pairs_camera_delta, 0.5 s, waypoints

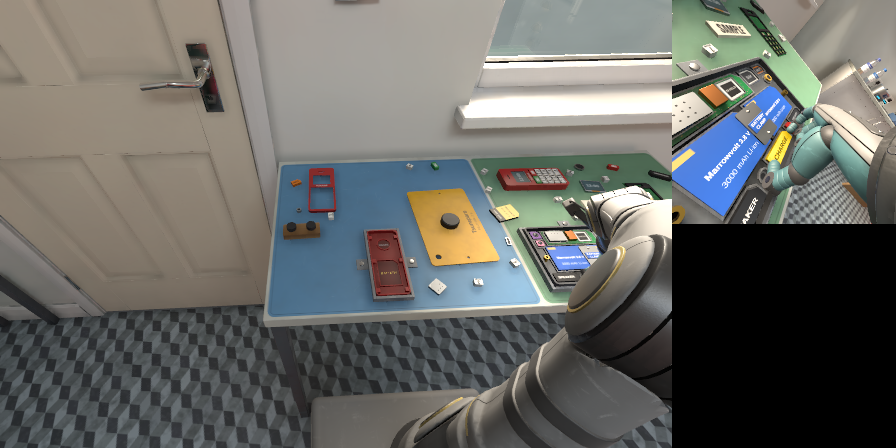R 497 95 607, 0 67 74, 100 -6 5, 30, tips 13 10 91, 13 69 92, 6 38 53. Base. Head -3 48. Camera 1326, 0 -67 -74

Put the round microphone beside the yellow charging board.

position x=+0 y=-18 z=-19 grip=+4 thumb thumb_x=+0 thumb_y=-3 thumb_z=+0 index index_x=+0 index_y=+3 index_z=+1 middle middle_x=+0 middle_y=-1 middle_z=+9 | base forward=+0 left=+0 turn_left=+0.0 | head pan=-0.2 tilt=+0.0
